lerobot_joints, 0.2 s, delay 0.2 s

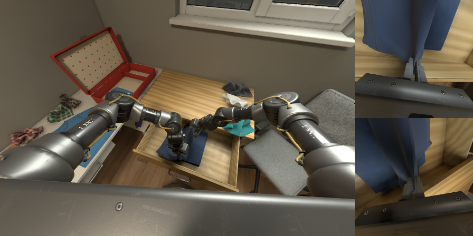R joints 73 19 -125 82 -17 -17 -15, 565 -80 152, 33 39 -86, 24 85 47, 6. L joints 68 3 -113 91 -59 -19 154, 377 1 153, -5 -12 -99, -37 -92 13, 6. Torso joints 821. Base. Head 3 54. Camera 123 4 882, 58 3 -81, 5 -100 0
{"right_j1.pos": 72.6, "right_j2.pos": 18.8, "right_j3.pos": -124.8, "right_j4.pos": 82.1, "right_j5.pos": -16.7, "right_j6.pos": -17.2, "right_j7.pos": -14.9, "right_grip.pos": 6, "left_j1.pos": 68.1, "left_j2.pos": 2.7, "left_j3.pos": -113.2, "left_j4.pos": 91.3, "left_j5.pos": -58.8, "left_j6.pos": -19.1, "left_j7.pos": 154.0, "left_grip.pos": 6, "t1.pos": 821.4, "forward.pos": 0.0, "left.pos": 0.0, "turn_left.pos": 0.0, "pan.pos": 3.0, "tilt.pos": 54.3}

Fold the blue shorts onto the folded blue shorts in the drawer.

{"right_j1.pos": 68.6, "right_j2.pos": 22.1, "right_j3.pos": -124.4, "right_j4.pos": 79.5, "right_j5.pos": -13.2, "right_j6.pos": -15.6, "right_j7.pos": -23.2, "right_grip.pos": 5, "left_j1.pos": 64.1, "left_j2.pos": -4.8, "left_j3.pos": -113.9, "left_j4.pos": 81.3, "left_j5.pos": -59.3, "left_j6.pos": -19.5, "left_j7.pos": 155.3, "left_grip.pos": 6, "t1.pos": 820.4, "forward.pos": -0.2, "left.pos": 0.0, "turn_left.pos": 0.0, "pan.pos": 2.8, "tilt.pos": 54.4}
